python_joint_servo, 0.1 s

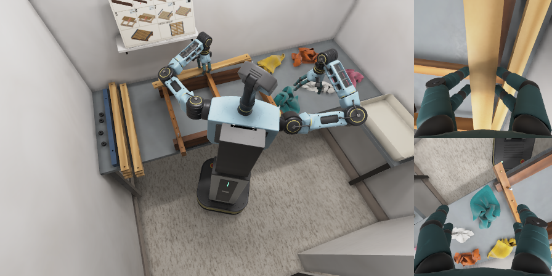R joints 144 80 -116 117 -70 111 128, 363 -350 315, 0 0 -100, 0 100 0, 112, tips 19 -66 131, 19 66 131, -19 66 131, -19 -66 131. L joints 79 51 -65 92 84 -108 -106, 506 273 206, -2 1 -100, 82 58 -1, 38, tips 19 27 130, 19 -28 131, -19 -28 131, -19 27 131. Torso joints 681. Base. Camera -550 83 1245, 47 7 -88, 17 -98 2
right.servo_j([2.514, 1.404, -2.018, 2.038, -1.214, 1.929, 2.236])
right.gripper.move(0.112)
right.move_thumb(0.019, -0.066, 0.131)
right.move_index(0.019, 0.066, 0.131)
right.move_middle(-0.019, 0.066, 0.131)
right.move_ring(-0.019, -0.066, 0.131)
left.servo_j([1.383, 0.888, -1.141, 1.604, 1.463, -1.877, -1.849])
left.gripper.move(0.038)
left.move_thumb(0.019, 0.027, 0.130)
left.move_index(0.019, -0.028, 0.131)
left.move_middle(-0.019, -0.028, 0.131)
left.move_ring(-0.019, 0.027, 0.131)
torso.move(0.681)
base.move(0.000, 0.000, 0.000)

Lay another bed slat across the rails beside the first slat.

right.servo_j([2.514, 1.408, -2.018, 2.042, -1.215, 1.928, 2.237])
left.servo_j([1.416, 0.710, -1.194, 1.381, 1.396, -1.831, -2.002])
left.gripper.move(0.023)
left.move_thumb(0.019, 0.007, 0.124)
left.move_index(0.019, 0.005, 0.117)
left.move_middle(-0.019, 0.005, 0.117)
left.move_ring(-0.019, -0.004, 0.119)
torso.move(0.682)
